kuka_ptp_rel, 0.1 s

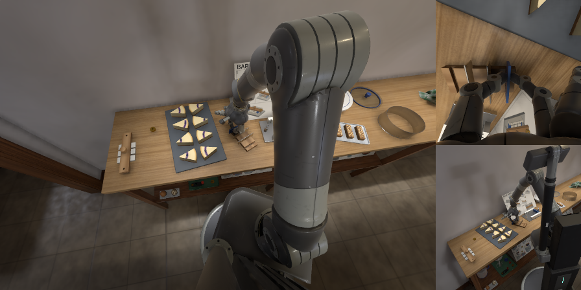R joints -39 28 -9 116 2 38 -42, 486 263 44, 4 6 -100, 60 80 8, 3, tips 0 -14 176, 30 124 157, 0 12 178, -30 124 157. Torso joints 785. Base. Camera 1 179 755, 44 16 -88, 34 -94 0

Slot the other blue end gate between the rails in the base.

GRIP(0.0)
SET_thumb({thumb_x 0.0, thumb_y 1.7, thumb_z -0.5})
SET_middle({middle_x 0.0, middle_y -1.3, middle_z -0.7})
SET_ring({ring_x 0.0, ring_y -4.1, ring_z 3.1})
